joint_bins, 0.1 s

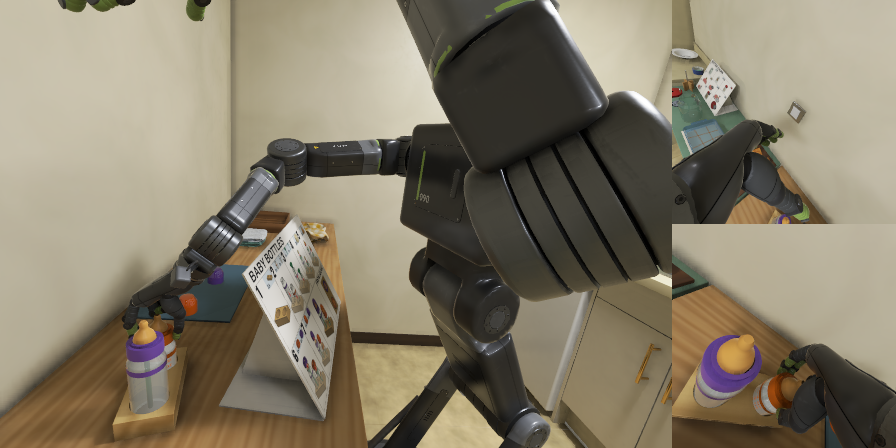R joints 85 9 -114 68 52 -61 95, 601 -48 915, 2 0 -100, 96 -29 2, 42, tips 2 18 122, 24 72 124, 7 77 124, -10 43 56, -22 42 51. L joints 87 35 -35 102 49 -103 107, 543 192 1405, 54 -61 -58, -69 -71 12, 96, tips 15 12 123, 21 -106 124, 4 -106 125, -13 -107 122, -28 -104 102. Torso joints 393. Base. Camera 474 529 1300, -33 -91 -26, -94 32 9

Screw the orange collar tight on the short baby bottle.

127 127 129 127 127 124 135 70 128 128 128 128 128 128 128 128 128 128 128 128 128 128 128 128 128 128 128 128 128 128 255 128 128 128 128 128 128 128 128 128 128 128 128 128 128 128 128 128 128 128
